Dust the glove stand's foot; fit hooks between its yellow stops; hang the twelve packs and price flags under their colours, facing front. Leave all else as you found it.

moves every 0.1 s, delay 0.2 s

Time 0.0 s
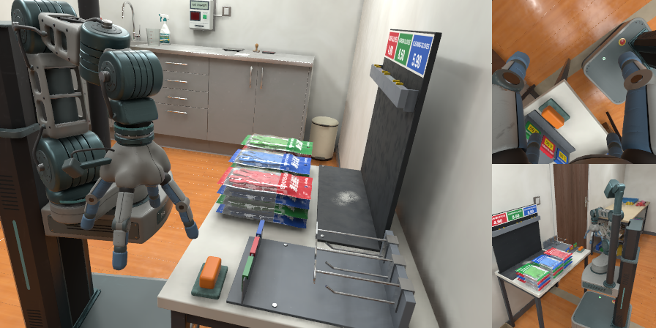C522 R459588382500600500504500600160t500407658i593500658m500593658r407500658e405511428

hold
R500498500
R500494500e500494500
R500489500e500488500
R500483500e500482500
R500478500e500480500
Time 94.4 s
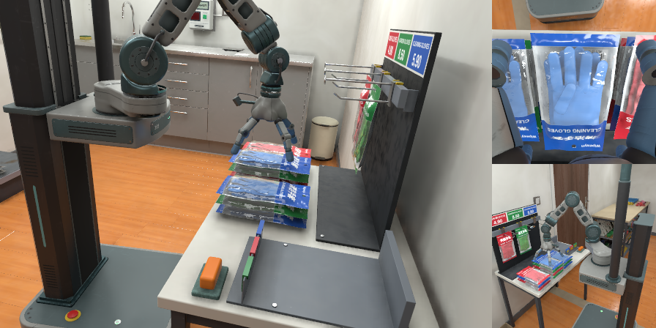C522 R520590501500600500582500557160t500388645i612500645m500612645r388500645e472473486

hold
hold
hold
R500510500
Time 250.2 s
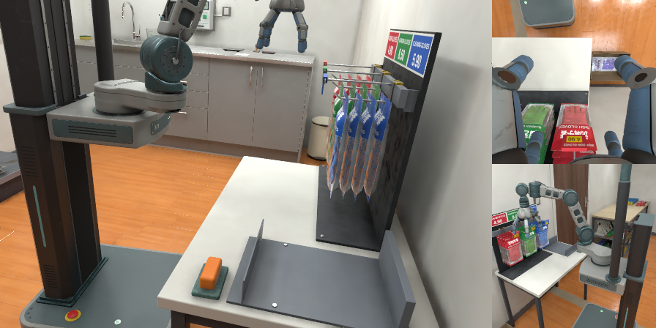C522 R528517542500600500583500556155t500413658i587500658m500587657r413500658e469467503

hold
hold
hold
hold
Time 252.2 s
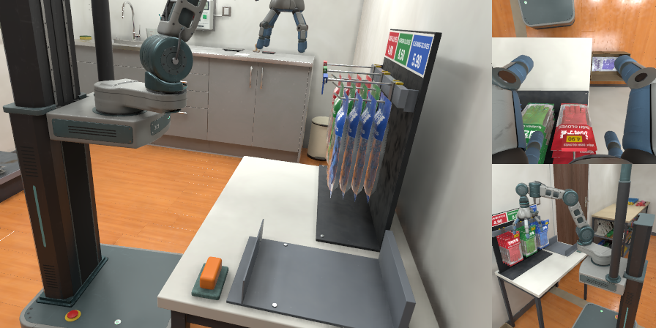C522 R528517542500600500583500556155t500413658i587500658m500587657r413500658e469467503

hold
hold
hold
hold
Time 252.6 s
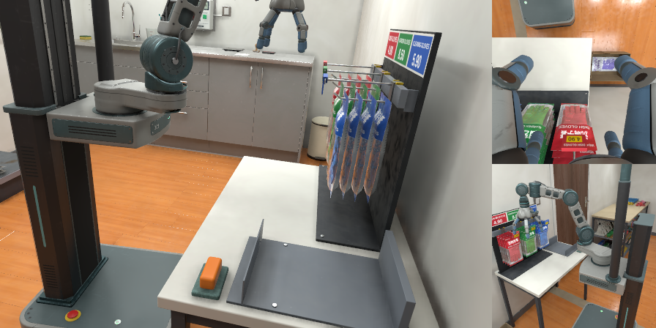C522 R528517542500600500583500556155t500413658i587500658m500587657r413500658e469467503

hold
hold
hold
hold
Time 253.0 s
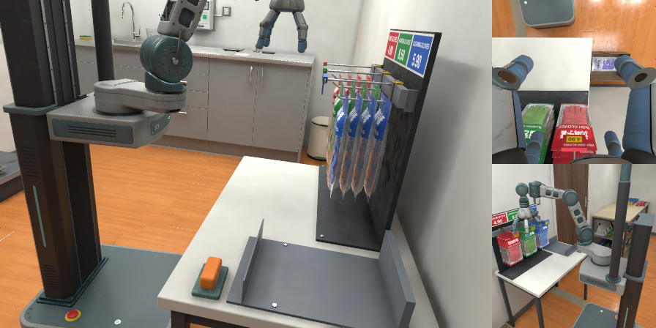C522 R528517542500600500583500556155t500413658i587500658m500587657r413500658e469467503

hold
hold
hold
hold
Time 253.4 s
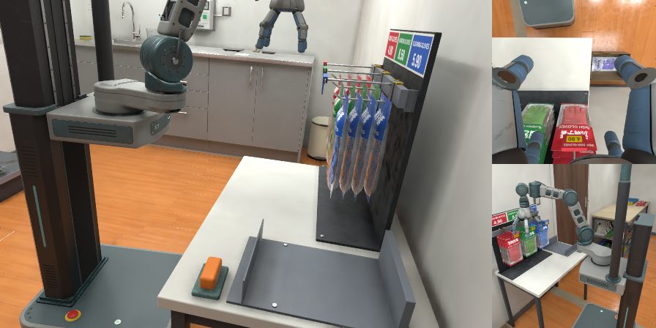C522 R528517542500600500583500556155t500413658i587500658m500587657r413500658e469467503

hold
hold
hold
hold
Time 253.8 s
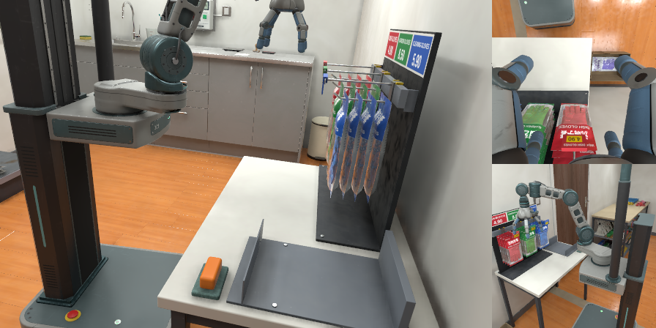C522 R528517542500600500583500556155t500413658i587500658m500587657r413500658e469467503

hold
hold
hold
hold
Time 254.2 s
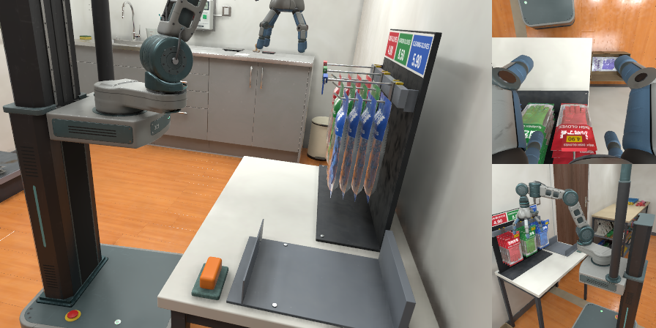C522 R528517542500600500583500556155t500413658i587500658m500587657r413500658e469467503

hold
hold
hold
hold
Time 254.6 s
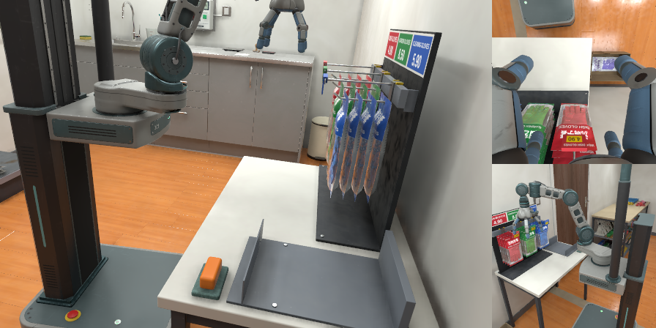C522 R528517542500600500583500556155t500413658i587500658m500587657r413500658e469467503

done
